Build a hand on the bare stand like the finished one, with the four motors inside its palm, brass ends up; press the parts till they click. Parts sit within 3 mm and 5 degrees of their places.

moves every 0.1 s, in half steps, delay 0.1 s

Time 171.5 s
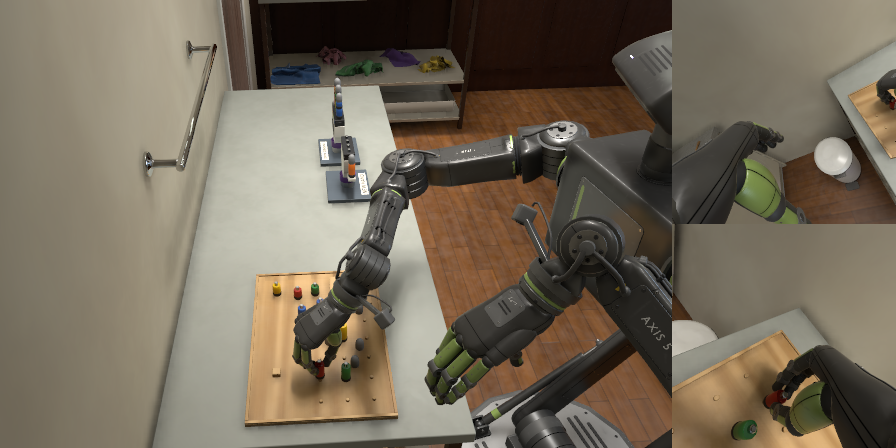C537 R495725431500600501409500459010t515532624i524558626m506557625r490541558l478541553e541673515 L548656371500600500596499527096t515512623i521394624m504394625r487393622l472396602e617644328

R509436576500502500500
R512442594500504500500t502516495i498490497r499501499
R514448602500504500500t502518494i498489496m500492496e525472589
R514454604500504500500t502520493i497488496m500491496r499501499e531468587
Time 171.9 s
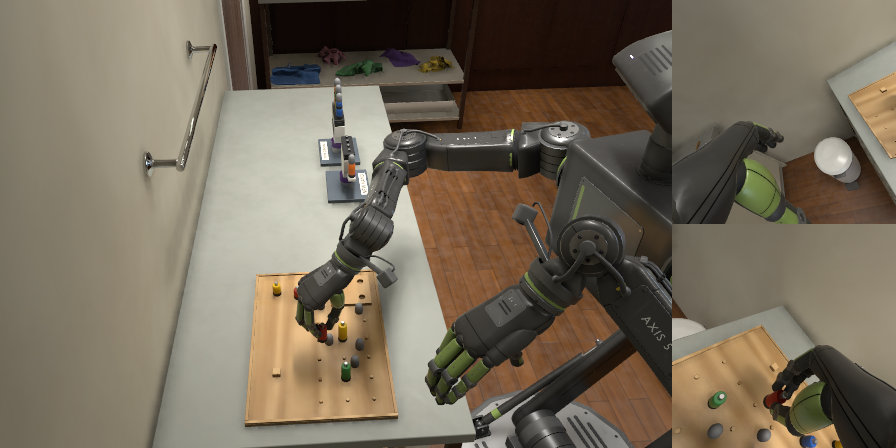C537 R497713445499600501408500461010t515532624i524558626m506557625r490542557l478542551e543667529 L548656371500600500596500527096t515512623i521394624m504394625r487393622l472396602e617644328

R512458604500504498500t502521493r500501499
R513462606500504498500
R515464608502504500500
R515466608502504500500t502518494i498489496m499492496
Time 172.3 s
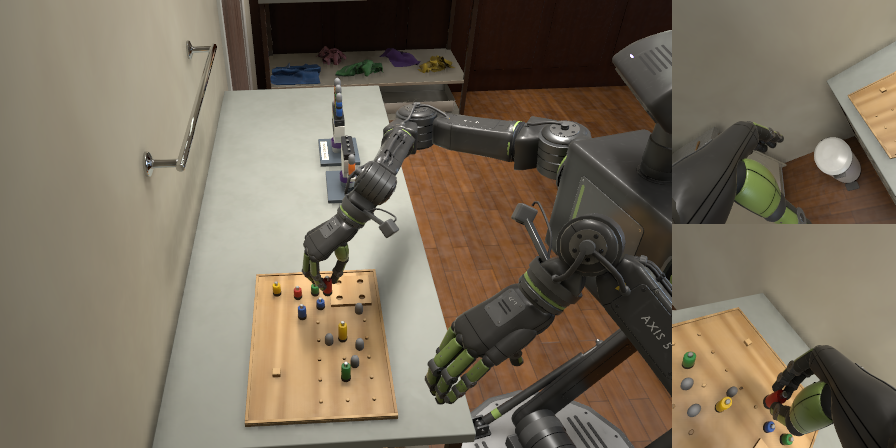C537 R499704468500600500407500464009t515533624i523558626m506556625r490543556l478542551e551662548 L548656371500600500596499527096t515512623i521394624m504394625r487393622l472396602e617644328

R513468608500504500500t502516495m500493497
R513470608500504500500t501515495i499490496m500494497
R515472608500504498500
R515472608500504498500
